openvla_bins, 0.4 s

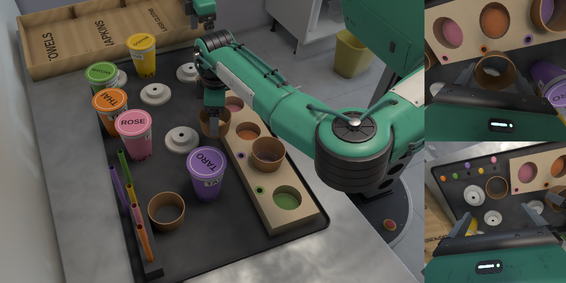R -30 -290 981, 0 65 76, 35 71 -61, 110. L 7 -59 916, 0 65 76, -4 76 -65, 82. Camera 1516, -1 -65 -76

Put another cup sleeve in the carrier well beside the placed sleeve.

128 128 128 128 128 128 255 184 124 138 129 136 137 189
